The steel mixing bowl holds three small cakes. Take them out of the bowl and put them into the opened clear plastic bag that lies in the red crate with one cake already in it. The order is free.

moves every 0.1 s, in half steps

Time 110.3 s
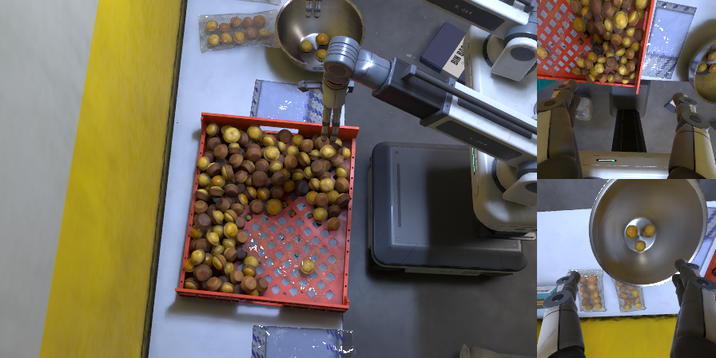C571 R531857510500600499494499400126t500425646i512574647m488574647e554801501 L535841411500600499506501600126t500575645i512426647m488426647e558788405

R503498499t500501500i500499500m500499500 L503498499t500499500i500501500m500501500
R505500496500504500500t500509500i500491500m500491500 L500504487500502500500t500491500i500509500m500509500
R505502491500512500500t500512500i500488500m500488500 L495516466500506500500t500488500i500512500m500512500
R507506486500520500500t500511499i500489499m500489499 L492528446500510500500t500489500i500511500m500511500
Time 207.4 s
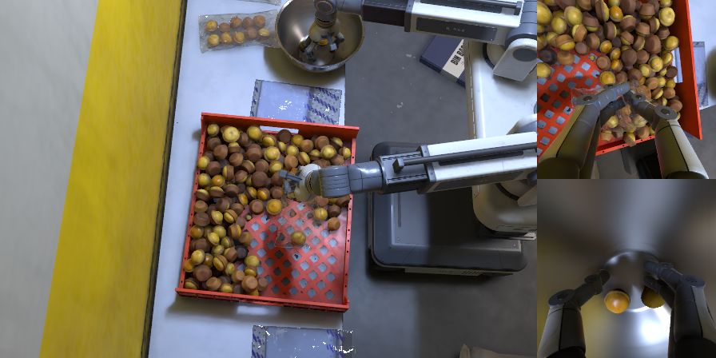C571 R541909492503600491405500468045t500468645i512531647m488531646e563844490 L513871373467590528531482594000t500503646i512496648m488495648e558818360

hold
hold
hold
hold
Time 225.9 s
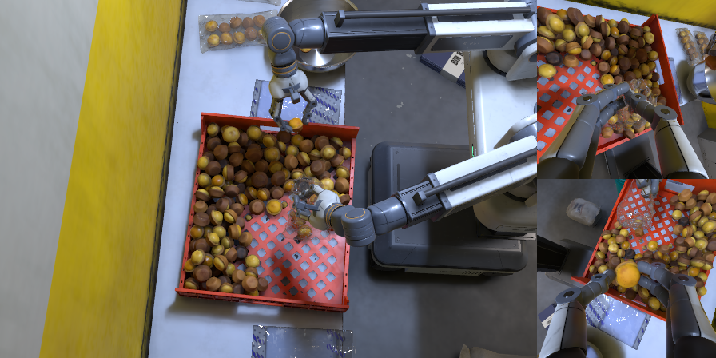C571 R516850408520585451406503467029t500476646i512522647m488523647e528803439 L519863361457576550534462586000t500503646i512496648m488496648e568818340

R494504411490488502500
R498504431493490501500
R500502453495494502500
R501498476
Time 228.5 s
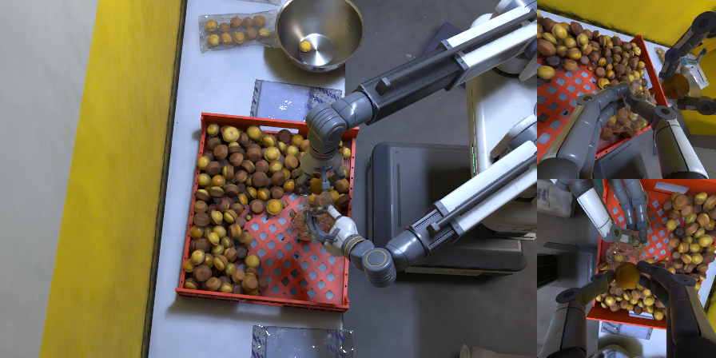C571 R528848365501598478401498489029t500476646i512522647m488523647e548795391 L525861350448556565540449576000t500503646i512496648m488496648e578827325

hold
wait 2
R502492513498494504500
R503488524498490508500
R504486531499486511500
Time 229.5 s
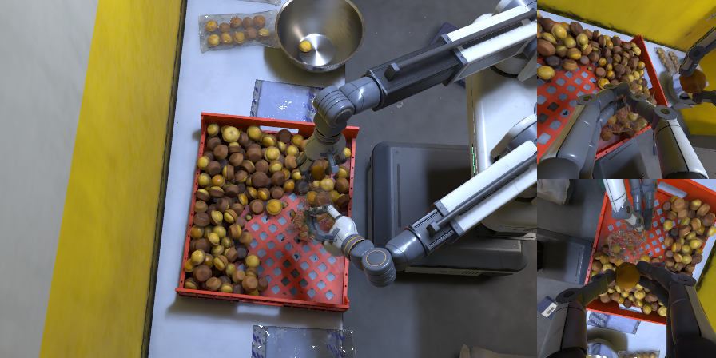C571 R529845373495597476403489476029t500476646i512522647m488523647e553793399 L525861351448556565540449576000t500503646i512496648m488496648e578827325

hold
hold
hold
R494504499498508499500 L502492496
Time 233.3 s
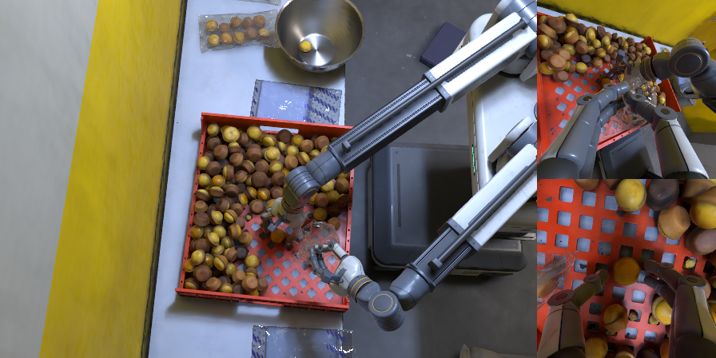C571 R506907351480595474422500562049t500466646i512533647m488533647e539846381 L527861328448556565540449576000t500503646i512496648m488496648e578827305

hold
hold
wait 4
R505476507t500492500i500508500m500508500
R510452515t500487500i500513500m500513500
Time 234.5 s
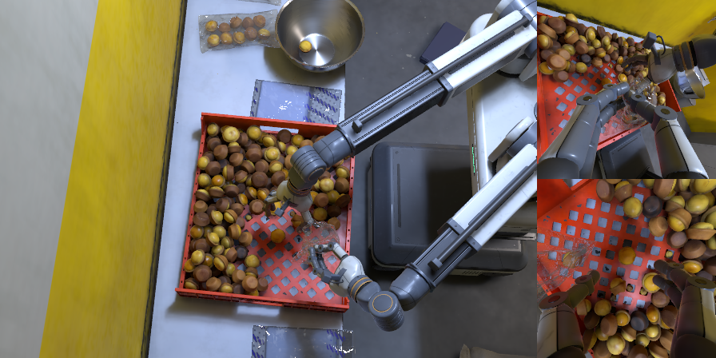C571 R510886357482594472417501555074t500454646i512545647m488545647e542831386 L527861328448556565540449576000t500503646i512496648m488496648e578827305

R519402524499470497500
R520404522497464496500
R519410519497462496500
R521416511497462496500
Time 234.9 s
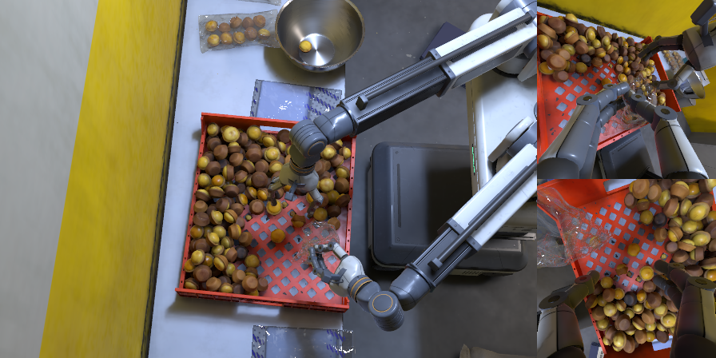C571 R515867361492594467405503532075t500453646i512546647m488545647e542814393 L527861328448556565540449576000t500503646i512496648m488496648e578827305

R525426500497462496500
R529434488497460496500
R534444477496460498500
R537452468496462498500
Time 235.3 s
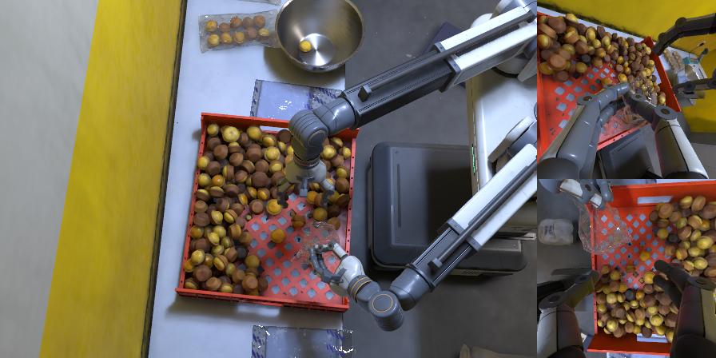C571 R521854357503593464400504503075t500453646i512546647m488545647e541803392 L527861328448556565540449576000t500503646i512496648m488496648e578827305

R537464463497466496500
R535470459499470497500
R529480466498476499500
R522486475498482499500
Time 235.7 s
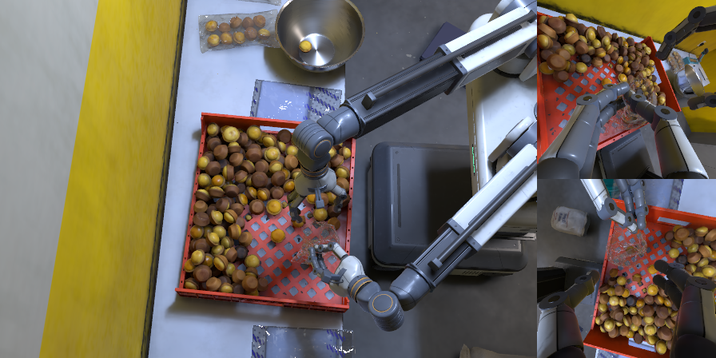C571 R528849349511593465402505483075t500453646i512546647m488545647e541798385 L527861328448556565540449576000t500503646i512496648m488496648e578827305

R513492489498490499500
hold
hold
hold
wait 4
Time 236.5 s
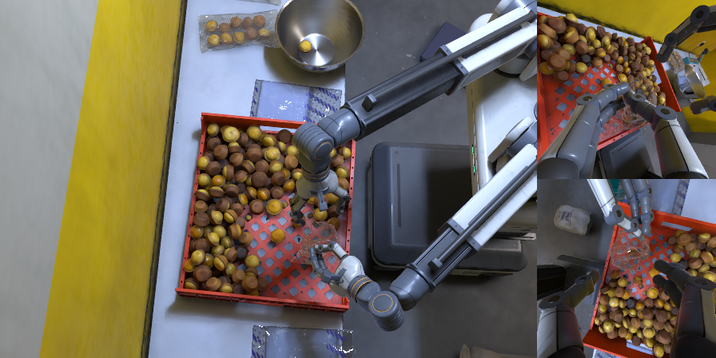C571 R529848348513593465402506480075t500453646i512546647m488545647e542798383 L527861328448556565540449576000t500503646i512496648m488496648e578827305

R511502497503488504500
R522506489504478509500
R526512484506472514500
R526516484506472514500
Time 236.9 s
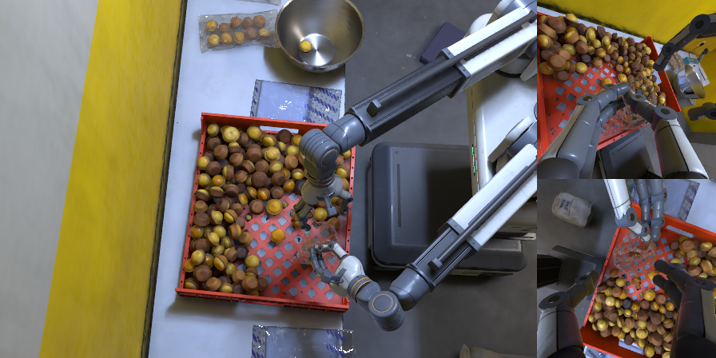C571 R531850347512594468405502470075t500453646i512546647m488545647e545798379 L527861328448556565540449576000t500503646i512496648m488496648e578827305

R523524487504480509500
R516530490503490504500
R509528496501496503500
R505522498
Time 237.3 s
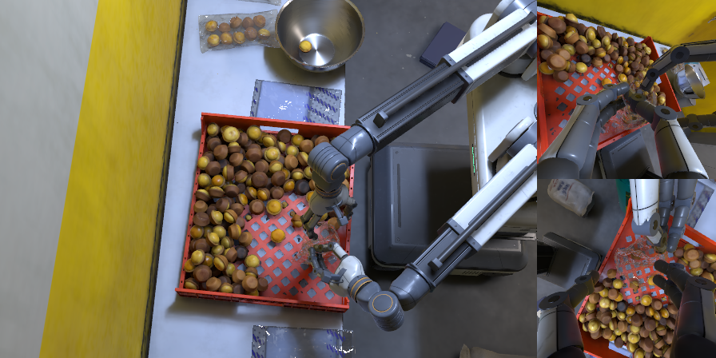C571 R535857344510596472409497458075t500453646i512546647m488545647e549803376 L527861328448556565540449576000t500503646i512496648m488496648e578827305

R504512500
hold
hold
R510502503
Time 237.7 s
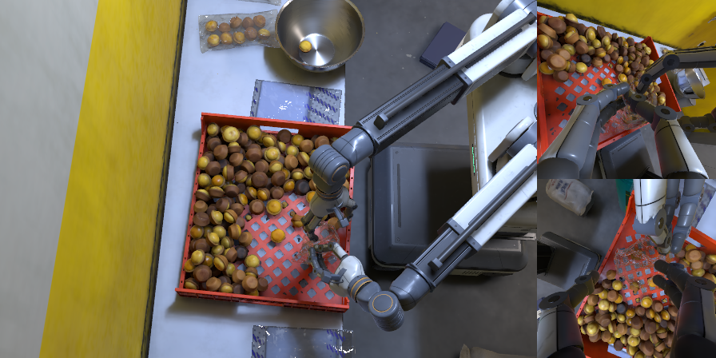C571 R535858344510596472409497458075t500453646i512546647m488545647e549805376 L527861328448556565540449576000t500503646i512496648m488496648e578827305

R519508503
R524508506
R527504509
R528500512
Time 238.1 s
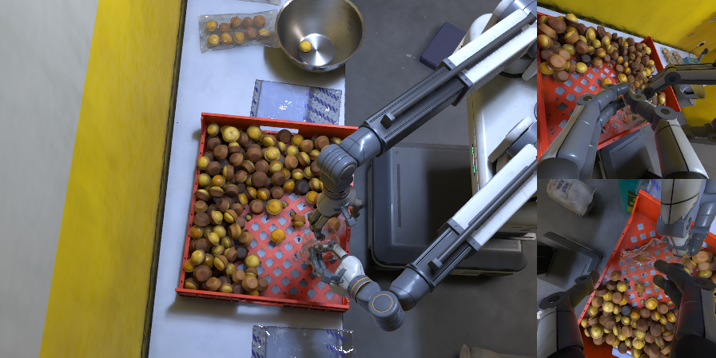C571 R540861345510596472409497458075t500453646i512546647m488545647e553806377 L527861328448556565540449576000t500503646i512496648m488496648e578827305

R528498512
R528496512
R528496512
R527496514
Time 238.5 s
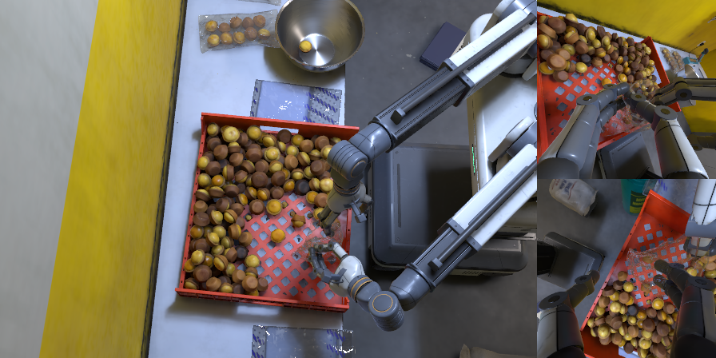C571 R546860347510595472409497458075t500453646i512546647m488546647e559807379 L528861328448556565540449576000t500503646i512496648m488496648e578827305

R527496514
R525496513
R521496511
R512496506
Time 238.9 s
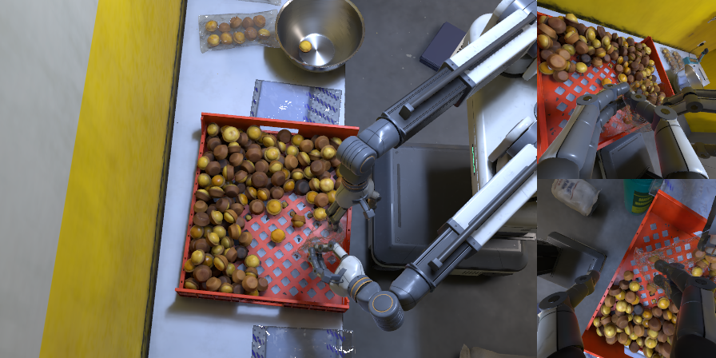C571 R550860349510595472409497458075t500453646i512546647m488546647e563806382 L528861328448556565540449576000t500503646i512496648m488496648e578827305

hold
hold
hold
R506498505
R511498508
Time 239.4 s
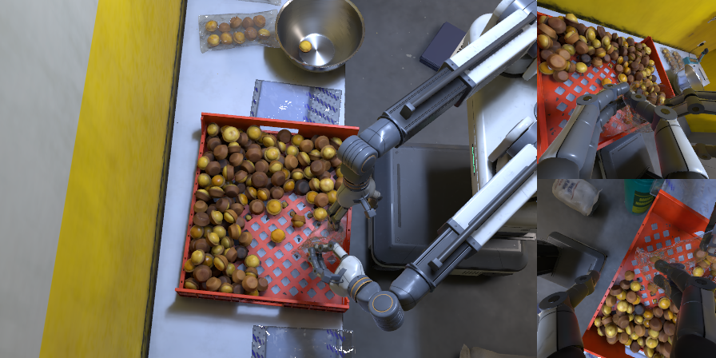C571 R551860349510596472409497458075t500453646i512546647m488546647e564806382 L528861328448556565540449576000t500503646i512496648m488496648e578827305

R514498512
R512498511
R508498506
hold
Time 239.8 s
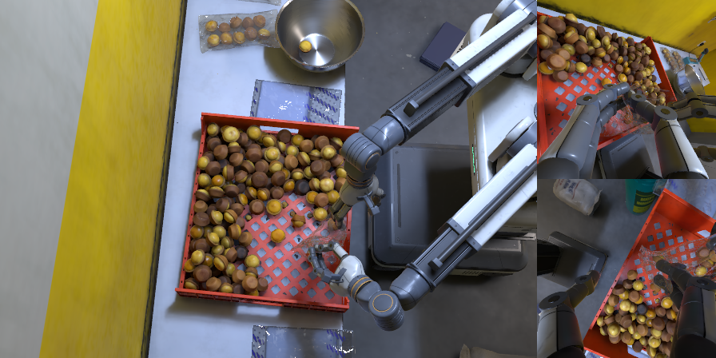C571 R553860351510596472409497458076t500453646i512548647m488546647e566807384 L528861328448556565540449576000t500503646i512496648m488496648e578827305

R494494499i500497500
R486488497
R479476496i500497500
R479468498i500499500
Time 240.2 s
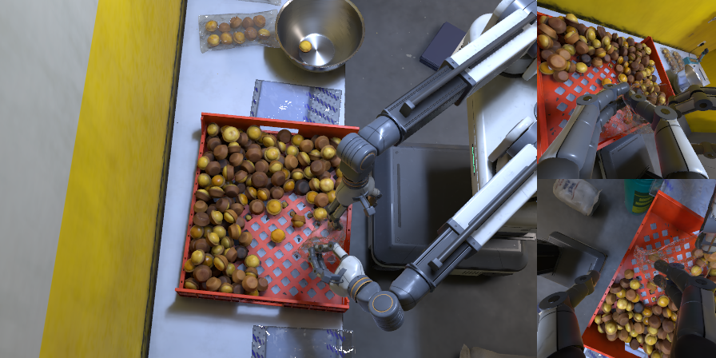C571 R550858350510596472409497458075t500453646i512546647m488546647e563805383 L527861328448556565540449576000t500503646i512496648m488496648e578827305

R481460501498502499500
R485456503i500501500
R479460505498504499500
R470468502496508498500
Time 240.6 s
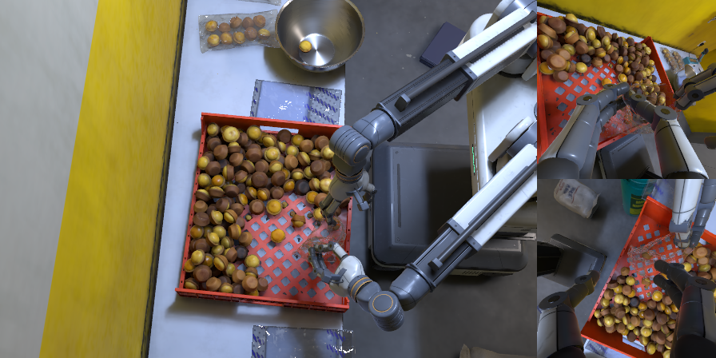C571 R545849350510595471408497460075t500453646i512546647m488546647e559798383 L528861328448556565540449576000t500503646i512496648m488496648e578827305

R462480500493512496500
R458492498493514496500
R457498496493514496500
R459500497493514496500
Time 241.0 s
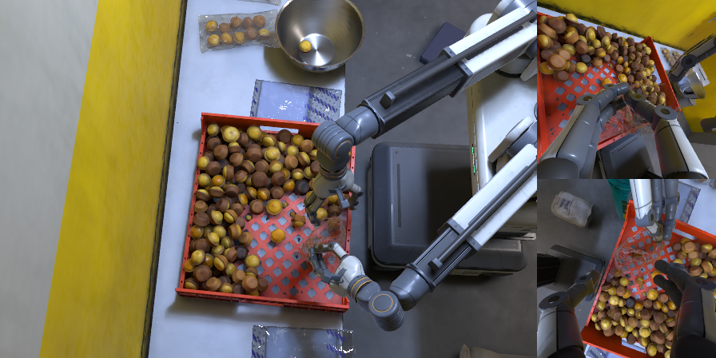C571 R536848349510593465405499470075t500453646i512546647m488546647e551797384 L527861328448556565540449576000t500503646i512496648m488496648e578827305

R467500499492512498500
R476498499494510499500
R487496500
hold
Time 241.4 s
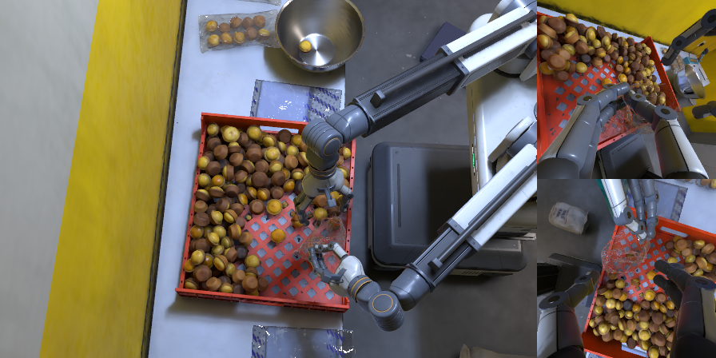C571 R531848348509592462403499475075t500453646i512546647m488546647e546798385 L527861328448556565540449576000t500503646i512496648m488496648e578827305

hold
hold
R491496518500508500500t500507500i500492500m500492500
R474494536500516500500t500511500i500488500m500488500
R461492554500524500500t500506500i500494500m500494500
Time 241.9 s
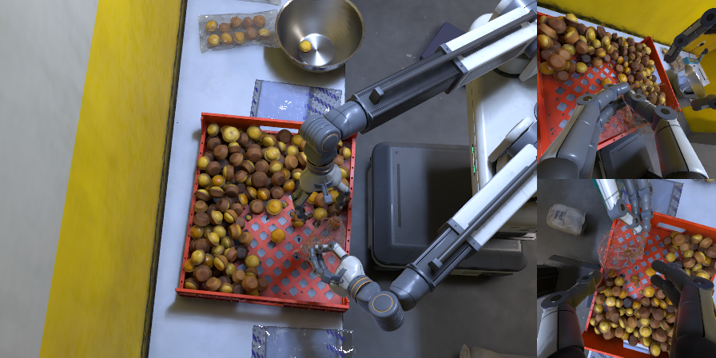C571 R529848351507592461402499479068t500457646i512542647m488542647e545797389 L527861328448556565540449576000t500503646i512496648m488496648e578827305

R454494562502530501500m500498500
R452502561503536499500t500503500i500497500m500497500
R454512553503538499500i500498500m500498500
R460530538502538501500i500498500
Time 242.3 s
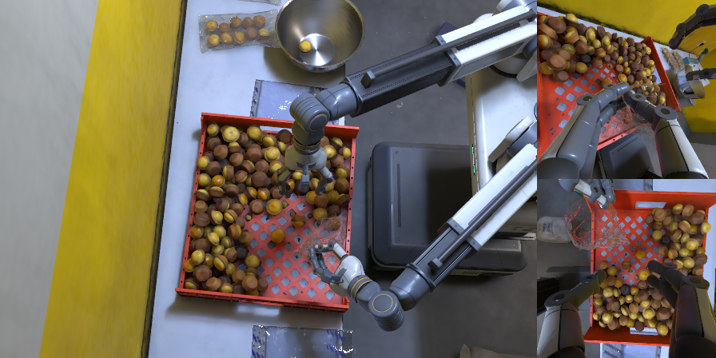C571 R518849364498592462400500505055t500463646i512536647m488536647e541798398 L527861328448556565540449576000t500503646i512496648m488496648e578827305

R468546522502536501500i500499500m500499500
R481566501502536501500t500502500i500498500m500498500
R490578485502536501500
R495586475502536501500t500500499
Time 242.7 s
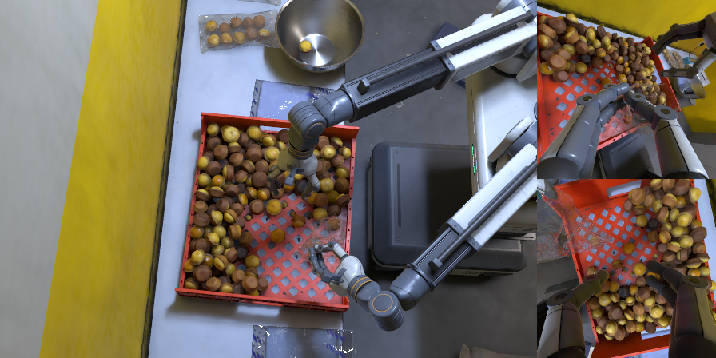C571 R513860366489593465404500529052t500465646i512535647m488535647e542809398 L527861328448556565540449576000t500503646i512496648m488496648e578827305

R495590470500534500500
R496590469500528500500t500499500
R495588470502524501500
R492582473502516501500
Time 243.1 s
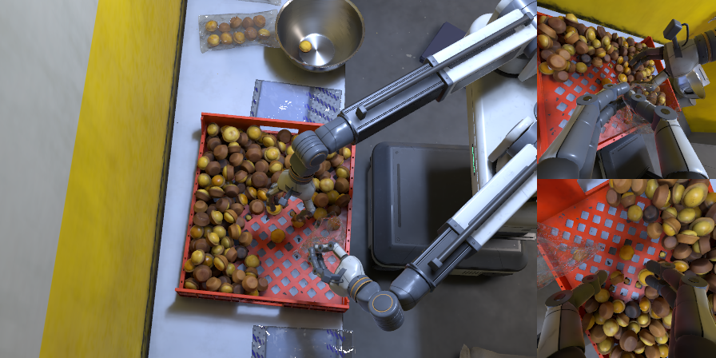C571 R511880359482593469413500550052t500465645i512534647m488534647e543826390 L527861328448556565540449576000t500503646i512496648m488496648e578827305

R490572477500508500500
R490556484
R494538490
R498520495
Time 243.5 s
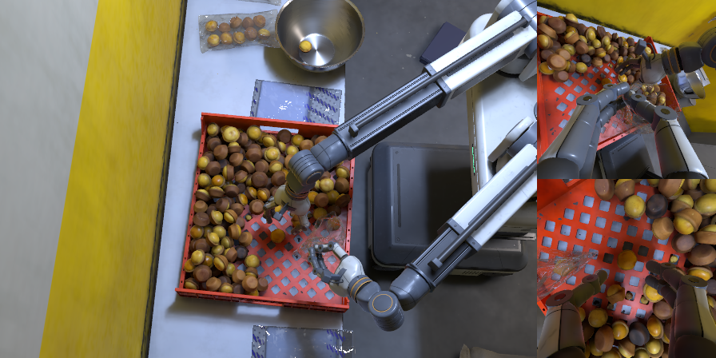C571 R508895354481594470416500555052t500464646i512534647m488534647e541837386 L527861328448556565540449576000t500503646i512496648m488496648e578827305

hold
hold
hold
hold
R497512496
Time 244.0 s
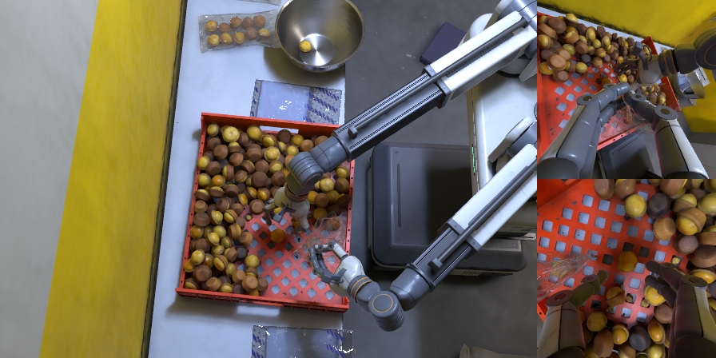C571 R508896354481593470416500555052t500464646i512534647m488534647e541838386 L527861328448556565540449576000t500503646i512496648m488496648e578827305

R493528492
R493538487
R493538487
R494534490
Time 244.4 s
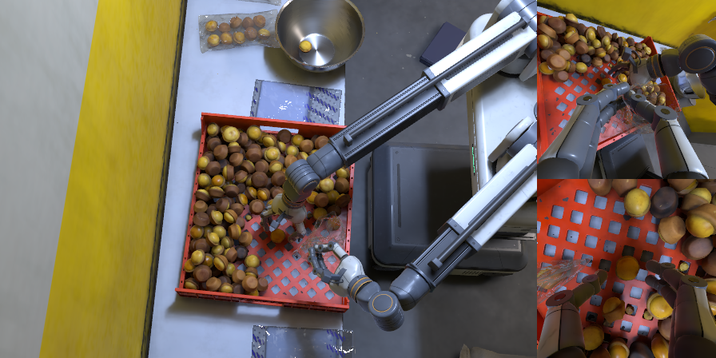C571 R506903352481593470416500555052t500464646i512534647m488534647e539844383 L527861328448556565540449576000t500503646i512496648m488496648e578827305

R495528493
R498514495
R501504498
hold
